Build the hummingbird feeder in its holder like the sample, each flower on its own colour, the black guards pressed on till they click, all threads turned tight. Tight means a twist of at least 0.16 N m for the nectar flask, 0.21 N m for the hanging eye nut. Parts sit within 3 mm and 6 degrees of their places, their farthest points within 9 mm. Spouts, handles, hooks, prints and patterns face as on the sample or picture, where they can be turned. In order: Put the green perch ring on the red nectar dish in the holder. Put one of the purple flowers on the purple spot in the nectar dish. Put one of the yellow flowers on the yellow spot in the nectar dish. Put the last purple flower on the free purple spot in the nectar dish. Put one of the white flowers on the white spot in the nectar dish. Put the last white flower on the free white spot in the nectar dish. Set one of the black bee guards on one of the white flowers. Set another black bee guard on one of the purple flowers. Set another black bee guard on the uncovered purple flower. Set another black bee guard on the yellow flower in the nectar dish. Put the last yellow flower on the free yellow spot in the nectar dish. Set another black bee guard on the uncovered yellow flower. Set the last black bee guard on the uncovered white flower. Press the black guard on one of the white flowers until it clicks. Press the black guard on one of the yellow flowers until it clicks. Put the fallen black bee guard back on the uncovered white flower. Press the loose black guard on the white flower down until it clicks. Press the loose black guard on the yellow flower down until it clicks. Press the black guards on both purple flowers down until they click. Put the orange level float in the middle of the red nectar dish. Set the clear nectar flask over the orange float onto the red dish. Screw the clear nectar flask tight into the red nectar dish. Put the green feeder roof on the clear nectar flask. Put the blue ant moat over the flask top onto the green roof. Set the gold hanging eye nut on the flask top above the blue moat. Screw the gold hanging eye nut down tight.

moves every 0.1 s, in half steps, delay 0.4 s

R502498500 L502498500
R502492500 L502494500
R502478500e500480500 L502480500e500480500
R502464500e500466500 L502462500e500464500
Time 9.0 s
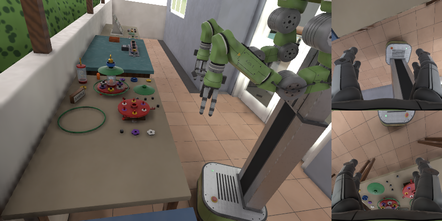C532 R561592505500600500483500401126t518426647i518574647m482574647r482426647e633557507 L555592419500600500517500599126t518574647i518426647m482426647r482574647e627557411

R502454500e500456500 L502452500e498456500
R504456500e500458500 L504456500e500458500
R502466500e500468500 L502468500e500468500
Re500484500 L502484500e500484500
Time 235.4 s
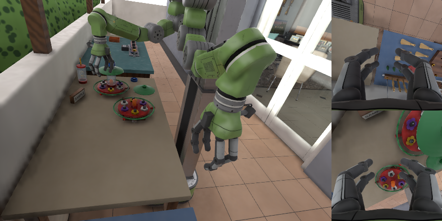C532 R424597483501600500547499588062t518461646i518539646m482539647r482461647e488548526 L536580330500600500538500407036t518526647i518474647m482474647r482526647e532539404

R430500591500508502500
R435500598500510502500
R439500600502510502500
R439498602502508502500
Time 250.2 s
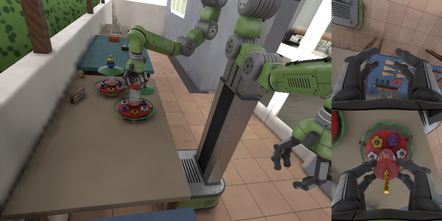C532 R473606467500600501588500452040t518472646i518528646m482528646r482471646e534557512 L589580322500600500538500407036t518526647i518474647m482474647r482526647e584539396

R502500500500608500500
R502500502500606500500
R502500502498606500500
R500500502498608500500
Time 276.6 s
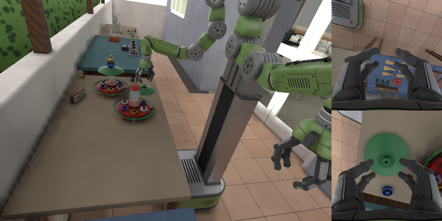C532 R480630546500600499417500445056t518464646i518536646m482536646r482464647e556569536 L588580322500600500538500407036t518526647i518474647m482474647r482526647e584539396

R500504502
hold
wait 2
R502516502t500505500i500495500m500495500r500506500
R504534504t500511500i500489500m500489500r500511500
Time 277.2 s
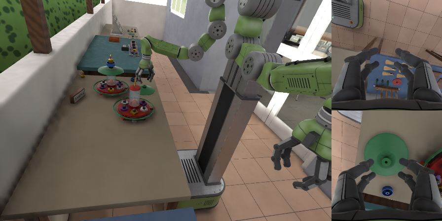C532 R480631546500600499417500445056t518464646i518536646m482536646r482464647e556569536 L589580322500600500538500407036t518526647i518474647m482474647r482526647e584539396

R504544504t500512500i500489500m500488500r500512500
R502544502t500512500i500489500m500488500r500512500
R502538502t500501500i500498500m500498500r500503500
R502524502t500506498i500490498m500491498r500510497
R502512502t500503500i500497500m500496500r500504500
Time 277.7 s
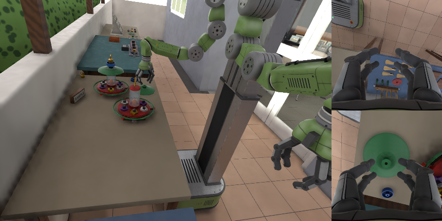C532 R480634546500600500417500445047t518469647i518532646m482532646r482468647e556569536 L589580322500600500538500407036t518526647i518474647m482474647r482526647e584539396

Ri500496501
Rt500501500i500497500m500497500r500503500
Rt500508497i500487496m500488496r500513496
Rt500502500i500498500m500499500r500502500
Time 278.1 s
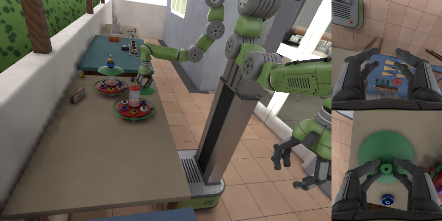C532 R480641546500600499417500445029t518478646i518523646m482522646r482478646e556571536 L588580322500600500538500407036t518526647i518474647m482474647r482526647e584539396

Rt500502501i500498501m500498501r500502501
R502502502t500500502i500500502m500500502r500500502
Rt500503501i500497501m500498501r500502501
R502502502t500504501i500496501m500496501r500504501
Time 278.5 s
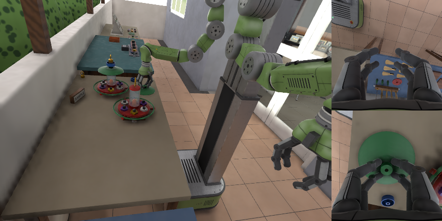C532 R480642546500600500417500445017t518483645i518516645m482515645r482485645e556571536 L589580322500600500538500407036t518526647i518474647m482474647r482526647e584539396

Rt500505500i500496500m500496500r500504500
Rt500505500i500495500m500495500r500505500
Rt500506500i500497500m500495500r500500499
Rt500501500i500499500m500495500r500499500
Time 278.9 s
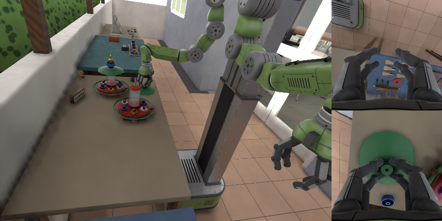C532 R480642546500600500417500445010t518486647i518512646m482513646r482488646e556571536 L589580322500600500538500407036t518526647i518474647m482474647r482526647e584539396

Rt500508496i500488495m500489495r500512495
R502504502502500500500t500516491i500476487m500478487r500524488
Rt500523487i500468480m500471481r500531482
R502500502i500471482m500472482
R502492502r500527483
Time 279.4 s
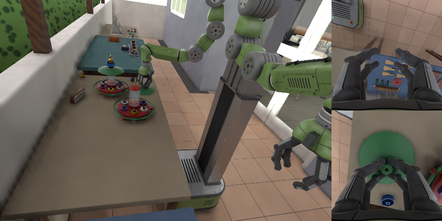C532 R480642546500600499417500445004t518490648i518510647m482509647r482490646e556571536 L589580322500600500538500407036t518526647i518474647m482474647r482526647e584539396

R502482502
R500470502r500527483
R500462500
R499446494500498500500
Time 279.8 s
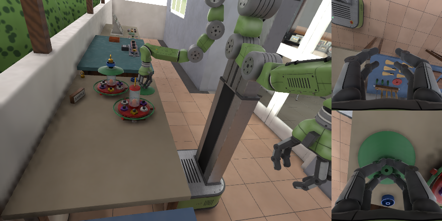C532 R480642546500600500417500445000t519494645i518504645m482506645r482496645e556571536 L588580322500600500538500407036t518526647i518474647m482474647r482526647e584539396

R499432488498494500500
R498414482498492500500
R496402479500492500500
R497394475500492498500
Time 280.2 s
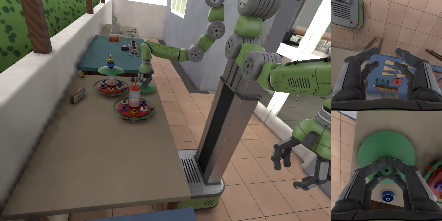C532 R480637546500600500417500445000t519494645i518504645m482506645r482496645e556570535 L588580322500600500538500407036t518526647i518474647m482474647r482526647e584539396

R497394475500492498500
R497394474500492498500e480452498
R495396473500492500500e480442496
R493398467498492500500e482428496
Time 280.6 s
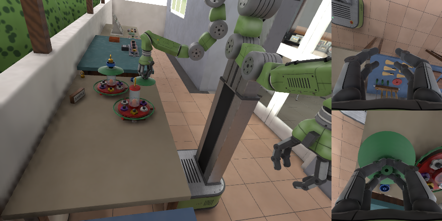C532 R479620542499600500419500441000t519494645i518504645m482506645r482496645e556567535 L588580322500600500538500407036t518526647i518474647m482474647r482526647e584539396

R494404459498492498500e483422494
R492424441500492498500e481436490
R488448422500492500500e475460485
R484474406498492500500
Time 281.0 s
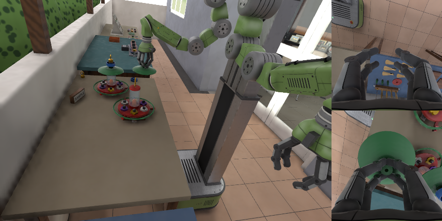C532 R478599536499600501423500436000t519494645i518504645m482506645r482496645e553558535 L588580322500600500538500407036t518526647i518474647m482474647r482526647e584539396

R483490400498492500500
R484498404498492500500
R486500410498492500500e471492471
R488498426498492502500e475490473
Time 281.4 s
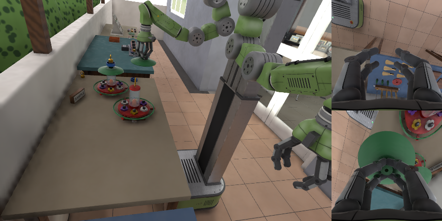C532 R477583524500600501427500432000t519494645i518504645m482506645r482496645e549545533 L589580322500600500538500407036t518526647i518474647m482474647r482526647e584539396

R492498441498494502500e480490478
R494500459498494502500e486494484
R497498474e489494489
R499498488
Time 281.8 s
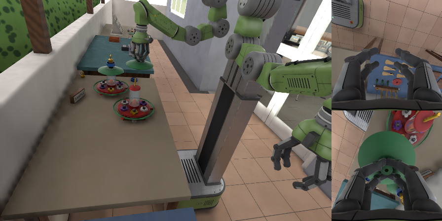C532 R473582504501600501431501428000t519494645i518504645m482506645r482496645e542544527 L588580322500600500538500407036t518526647i518474647m482474647r482526647e584539396

R500498498500498500500
hold
hold
R504500484
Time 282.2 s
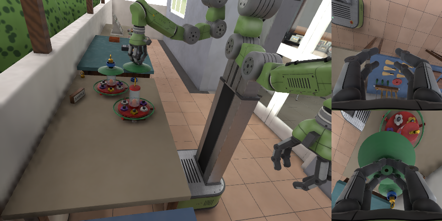C532 R471582494500600500434500425000t519494645i518504645m482506645r482496645e539542523 L588580322500600500538500407036t518526647i518474647m482474647r482526647e584539396

R504502460
R507504432e489494473
R507506416498500502500e488492466
R507508414e486498462
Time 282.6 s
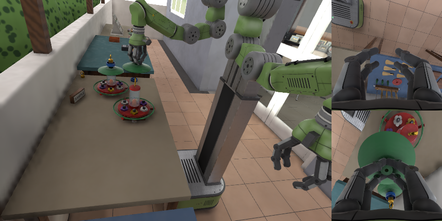C532 R471582493500600500434500425000t519494645i518504645m482506645r482496645e538542523 L588580322500600500538500407036t518526647i518474647m482474647r482526647e584539396

R508510422
R506510444
R504512464
R504518484
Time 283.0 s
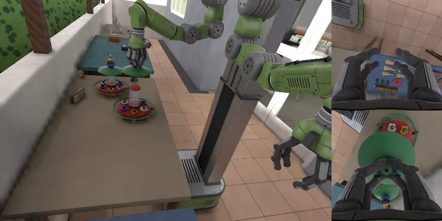C532 R472583481500600501434500425000t519494645i518504645m482506645r482496645e536541518 L588580322500600500538500407036t518526647i518474647m482474647r482526647e584539396

R504520496
R502520502
R502522502
R500524502
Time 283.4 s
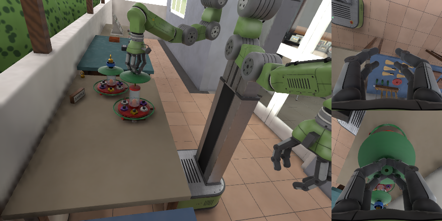C532 R472586468500600500434500425000t519494645i518504645m482506645r482496645e533542512 L588580322500600500538500407036t518526647i518474647m482474647r482526647e584539396

R502530502
R502538504
R502544502
R502542504
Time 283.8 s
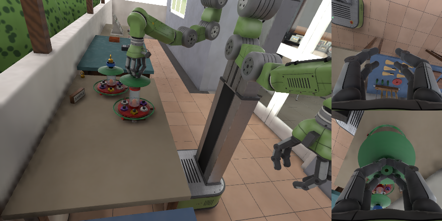C532 R473590467500600500434500425000t519494645i518504645m482506645r482496645e533545512 L589580322500600500538500407036t518526647i518474647m482474647r482526647e584539396

R502530502
R502516502
hold
hold
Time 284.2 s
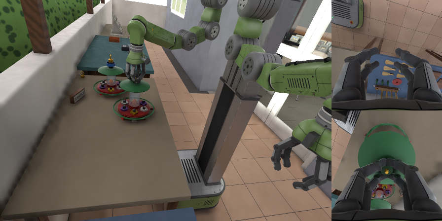C532 R473598467500600500434500425000t519494645i518504645m482506645r482496645e534549512 L588580322500600500538500407036t518526647i518474647m482474647r482526647e584539396

hold
R502500502t499515491i500478486m500477485r500522486
Rt499497498i500498497m500497496r500502497
R502500502t499477502i500523502m500522501r500477502
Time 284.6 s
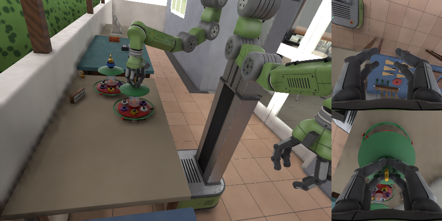C532 R473602467500600500434499424000t519494645i518504645m482506645r482496645e534551513 L588580322500600500538500407036t518526647i518474647m482474647r482526647e584539396

Rt499470502i500532502m500530502r500468502
R504490504t500473501i500533502m500528502r500469502
R504484504t500480500i500518501
R502472502t500494500i500507500r500492500
R500460502t500501500i500501500m500502500r500499500
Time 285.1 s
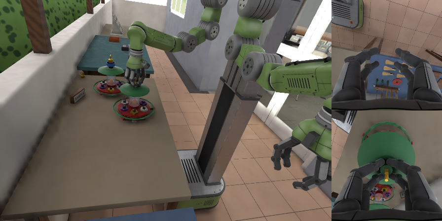C532 R472602467499600500434499424015t518483645i518513645m482514645r482486645e534552513 L588580322500600500538500407036t518526647i518474647m482474647r482526647e584539396

R502442502i500499499
R501426508t500503500i500499500
R496422534
R493430566
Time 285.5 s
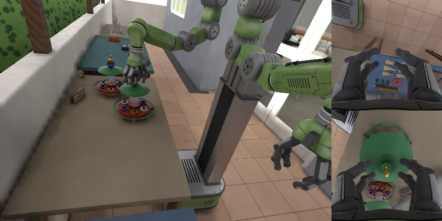C532 R473597467499600500434499425061t518461646i518538647m482536646r482462646e534549512 L588580322500600500538500407036t518526647i518474647m482474647r482526647e584539396

R488450593
R486472609
R485488617e515482544
R485496617
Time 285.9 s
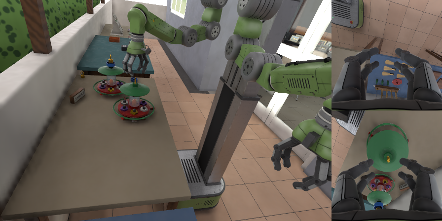C532 R472584471499600499434499424057t518463646i518537647m482536646r482463646e534544513 L588580322500600500538500407036t518526647i518474647m482474647r482526647e584539396

R483498619
R483502617e507502533
R483500617e501504530
R485502617e497506530
